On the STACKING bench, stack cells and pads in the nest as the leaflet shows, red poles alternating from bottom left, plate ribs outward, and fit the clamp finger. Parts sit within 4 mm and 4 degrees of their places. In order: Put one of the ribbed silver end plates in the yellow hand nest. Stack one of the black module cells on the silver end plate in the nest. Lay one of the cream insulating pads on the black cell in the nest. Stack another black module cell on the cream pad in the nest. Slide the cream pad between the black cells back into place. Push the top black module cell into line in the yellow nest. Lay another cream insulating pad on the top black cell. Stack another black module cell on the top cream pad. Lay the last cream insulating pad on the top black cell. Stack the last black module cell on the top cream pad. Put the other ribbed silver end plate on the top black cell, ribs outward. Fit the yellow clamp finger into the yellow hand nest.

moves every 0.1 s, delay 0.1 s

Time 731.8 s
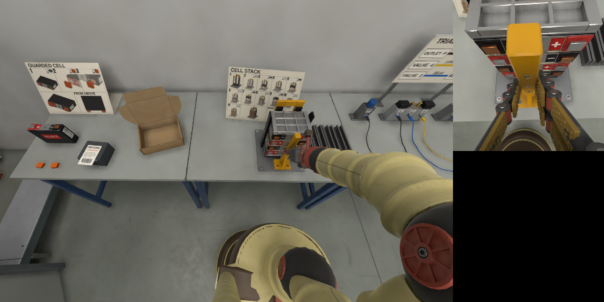C559 R572676354500580559600501499023e551542247

hold
hold
hold
hold
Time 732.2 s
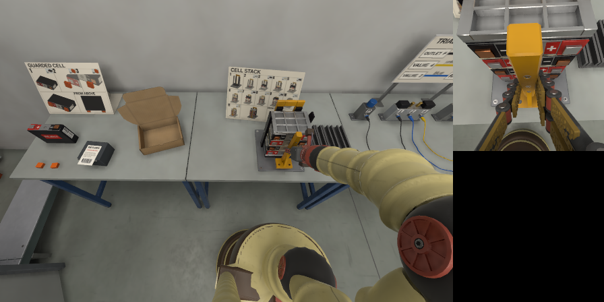C559 R573676354501580560600500499023e552542247

R501498501
hold
R500498499
hold
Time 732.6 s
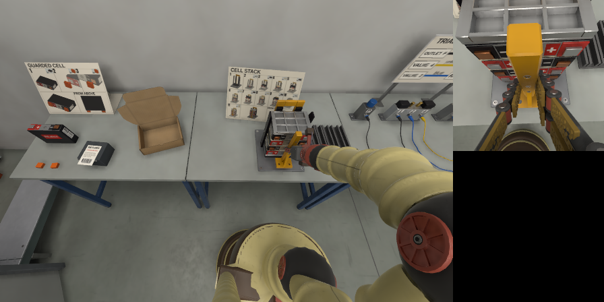C560 R573676355501580559600500499023e552542248

hold
hold
R501503498501499500500
R502507499
